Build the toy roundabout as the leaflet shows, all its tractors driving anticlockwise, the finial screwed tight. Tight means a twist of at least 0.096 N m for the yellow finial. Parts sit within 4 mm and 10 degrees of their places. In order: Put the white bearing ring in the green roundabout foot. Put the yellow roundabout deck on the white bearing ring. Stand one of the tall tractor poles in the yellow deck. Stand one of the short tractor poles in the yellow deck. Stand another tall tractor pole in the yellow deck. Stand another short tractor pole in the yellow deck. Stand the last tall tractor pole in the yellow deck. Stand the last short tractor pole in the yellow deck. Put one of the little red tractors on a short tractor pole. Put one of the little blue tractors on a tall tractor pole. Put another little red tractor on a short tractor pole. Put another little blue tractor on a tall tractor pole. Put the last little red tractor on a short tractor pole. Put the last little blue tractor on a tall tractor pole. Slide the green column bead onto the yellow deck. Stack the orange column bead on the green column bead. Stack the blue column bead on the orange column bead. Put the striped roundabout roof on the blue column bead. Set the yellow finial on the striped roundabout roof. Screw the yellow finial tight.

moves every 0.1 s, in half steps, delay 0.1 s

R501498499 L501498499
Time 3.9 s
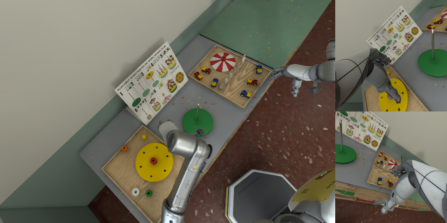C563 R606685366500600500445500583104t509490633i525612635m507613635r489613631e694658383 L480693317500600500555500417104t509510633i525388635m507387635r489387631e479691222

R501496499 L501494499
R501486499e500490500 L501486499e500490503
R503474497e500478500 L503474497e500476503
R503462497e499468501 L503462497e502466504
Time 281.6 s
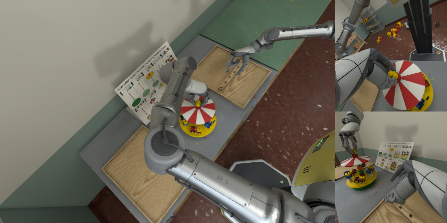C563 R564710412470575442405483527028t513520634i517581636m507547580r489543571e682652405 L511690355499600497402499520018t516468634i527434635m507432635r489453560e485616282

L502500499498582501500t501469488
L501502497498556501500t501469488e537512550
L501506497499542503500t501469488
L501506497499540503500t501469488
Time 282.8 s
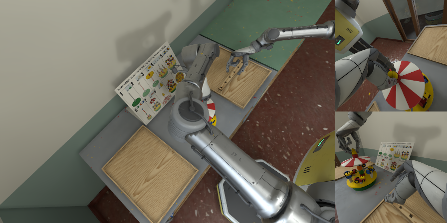C563 R565710412469575442405482527028t513520634i517581636m507547580r489543571e682652405 L511691356497600499464500593019t516468634i526434636m507433635r489453560e498616299

Lt500469488
Lt500469488
L502506499501504502500t500469488
L502506499501514502500t500469488
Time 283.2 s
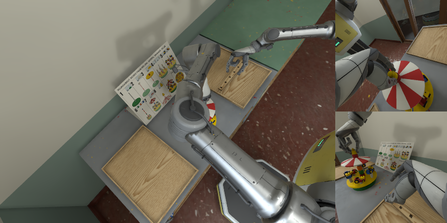C563 R564709412469575442405482527028t513520634i517581636m507547580r489543571e682652405 L511691356497600499466499594019t516468634i526434636m506433635r489453560e498616300

L501506497500524500500t500469488
L502506499500530500500t500469488
L503504498502530499500t500469488
L506504499502520499500t500470488
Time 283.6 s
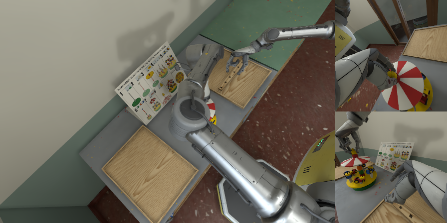C563 R564710412470575442405483527028t513520634i517581636m507547580r489543571e682652405 L510691355497600500483499599018t516468634i525435635m507432635r489453560e499616300

Lt500469488m499518492
Lt499470488
Lt499469488
Lt499475491i498513495m500515494
Lt499490497i499505498m500506498
L508502498t500501500i500499500m501500500
L506500499m500499500
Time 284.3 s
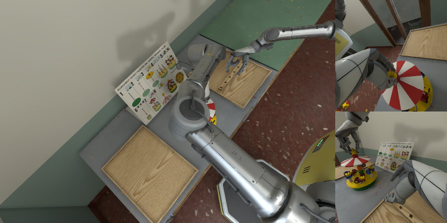C563 R564709412470575442405483527028t513520634i517581636m507547580r489543571e682652405 L510691356497600500486499599020t516468633i525434635m506432635r489453560e499616300

L505498497
Lt500500499i499500500m500499500
L503496498t500502500i499498500m500498500
L503482498t499506500i499493500m500493500r500501503e510486508
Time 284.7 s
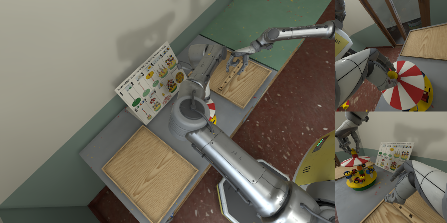C563 R564710412470575442405483527028t513520634i517581636m507547580r489543571e682652405 L511691356497600500487499599024t515470633i525432636m506430636r489453560e499615300

L502466496t499509500i500488499m500491499r500501505e513464506
L497444488t498510501i500485499m501490500r500501506e511442498
L490428476t498510501i501488500m501490500r500501506e497444483
L471434449t499506500r500501505e472452458
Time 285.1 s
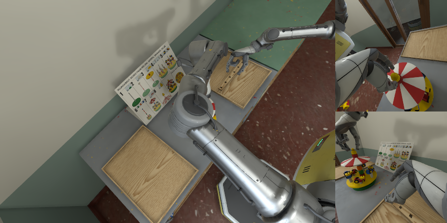C563 R565710413469575442405482527028t513520634i517581636m507547580r489543571e682652405 L511682355497600501487499599045t514480634i525418635m506419635r489454566e499604298

L455458422r500502504e454464437
L448478407r500502503e448474426
L447492406e451482424
L447496406
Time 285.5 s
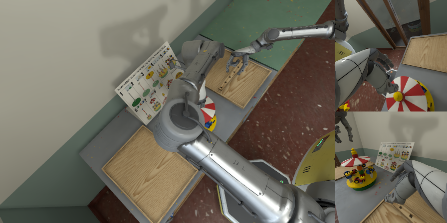C563 R564709412470575442405483527028t513520634i517581636m507547580r489543571e682652405 L502674339497600501487498599054t513484634i526414635m507414635r489457571e488596281

L449498405
L448500407
L450500411e471492426
L463500431e481494446
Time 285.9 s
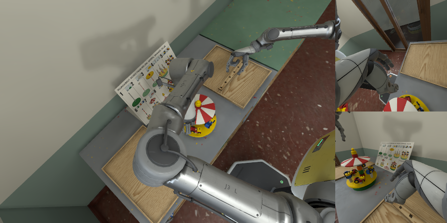C563 R564709412469575442405482527028t513520634i517581636m507547580r489543571e682652405 L491674319497600501487498599054t513484634i526414635m507414635r489457571e480594263

L476498454e489500467
L488500477
hold
hold
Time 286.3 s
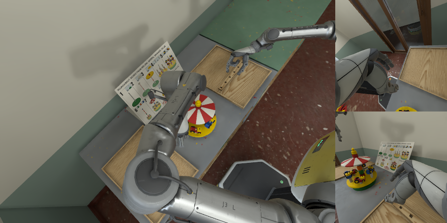C563 R564710412469575442405483527028t513520634i517581636m507547580r489543571e682652405 L486674311497600501487499599054t513484634i526414635m507414635r489457571e478594257

hold
hold
hold
L500500496
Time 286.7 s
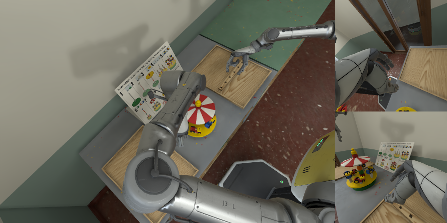C563 R564709412470575442405483527028t513520634i517581636m507547580r489543571e682652405 L486674311497600500487499599054t513484634i526414635m507414635r489457571e478594257

hold
hold
hold
L509500506500494500500t500497501i500503500m500503500
L516500523500488500500t501495501i500505500m500505500
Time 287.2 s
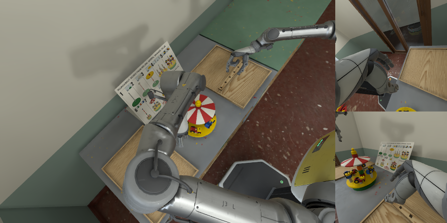C563 R564709412470575442405483527028t513520634i517581636m507547580r489543571e682652405 L487674312497600500485499599054t513484634i526414636m507415635r489457571e479594258

L527498544501480502500t501495500i500505500m500505500
L539498563501472502500t501495500i500505500m500505500e522508566
L546498575500468500500i500502500m500502500e528512577
L548500579500466500500t501486498i499507499m500506498r500499498e532514576
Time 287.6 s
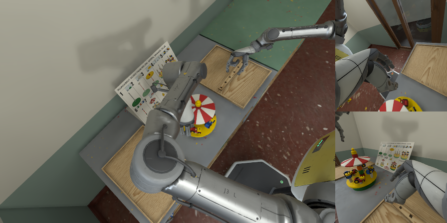C563 R564710413470575442405483527028t513520634i517581636m507547580r489543571e682652405 L494674325496600499467500594041t514478634i526420636m507421635r489457571e483596271

L548500579502464499500t500499500i500502500m500502500r500499500e535516572
L547500577502466499500t500493498i500505499m500505499r500500499e536520570
L548500574502466499500t499505501i500499501m500499501r500500501e536522567
L545504571503466501500i500499500e537520561
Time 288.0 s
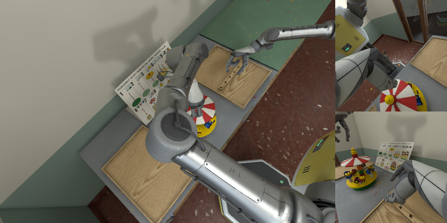C563 R564709412470575442405483527028t513520634i517581636m507547580r489543571e682652405 L504675343497600498444500583031t515471633i525425635m507425635r489456570e490599285

L540514565503464501500t499505501r500500501e532528553
L532524553503466501500m500499500e526530543
L520536532503472498500
L510544513503478498500
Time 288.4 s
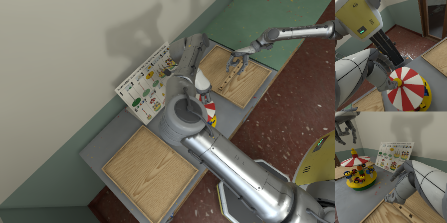C563 R564710413469575442405483527028t513520634i517581636m507547580r489543571e682652405 L511680355497600497426500567037t514476634i525423635m507423635r489456571e495604294

L503542501503488501500
L501538497
L501532497e505522511
L501526497e506516510
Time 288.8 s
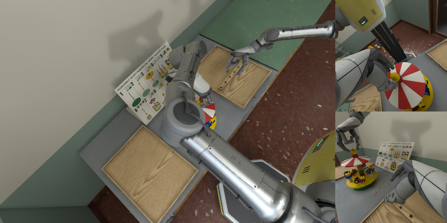C563 R564709412470575442405483527028t513520634i517581636m507547580r489543571e682652405 L511689356497600498422499563038t514476634i525423635m507423635r489456571e495609295

L501514497
hold
hold
hold
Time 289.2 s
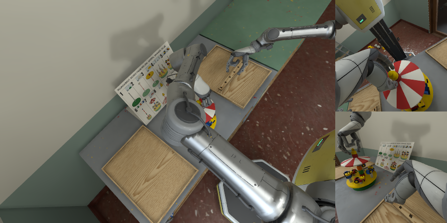C563 R564710412470575442405483527028t513520634i517581636m507547580r489543571e682652405 L511691356497600498422499563038t514476634i525423635m507423635r489456571e495610295

L501498495t501496500i500503500m500503500
Lt501494500i500504500m500505500
Li500504500
Lt501495500i500504500m500505500
